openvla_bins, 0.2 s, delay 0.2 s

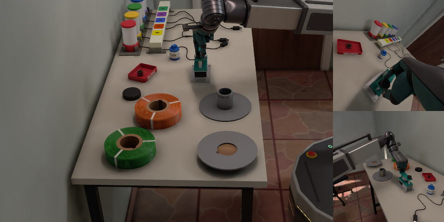R 117 -204 1755, 4 82 57, -19 -55 81, 5, tips 11 27 122, 22 60 122, 7 32 70, -8 28 64, -17 31 57. Base. Camera 954, -6 -82 -57

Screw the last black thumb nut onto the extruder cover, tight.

128 128 127 128 137 133 13 127 126 128 130 128 128 128 128 122 128 128 127 128 128 125 128 128 128
